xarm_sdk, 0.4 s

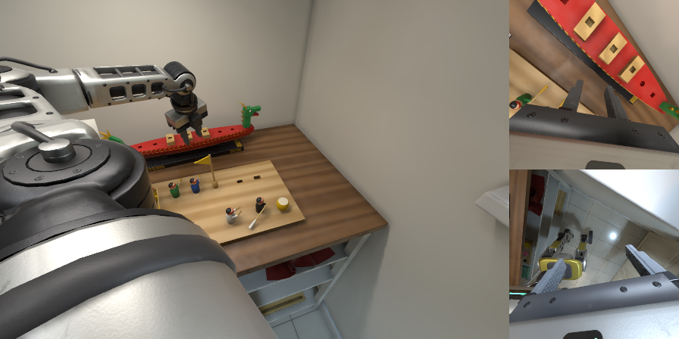R 280 -210 404, 0 0 -100, 30 -95 0, 110. L 281 632 126, 9 28 -96, 97 20 14, 40. Base. Head 52 42. Camera 92 66 480, 46 59 -66, 78 -62 0
right.set_servo_cartesian([279.7, -210.1, 404.5, 179.9, 0.0, 17.3])
right.set_gripper_position(850)
left.set_servo_cartesian([280.9, 632.5, 125.7, 171.5, -14.7, 103.6])
left.set_gripper_position(309)
base.move(0.0, 0.0, 0.0)
head.move(51.6, 41.6)

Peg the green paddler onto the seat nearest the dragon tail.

right.set_servo_cartesian([279.6, -210.2, 404.4, 179.9, 0.0, 17.3])
left.set_servo_cartesian([216.9, 582.4, 125.0, 173.1, -4.5, 131.0])
left.set_gripper_position(355)
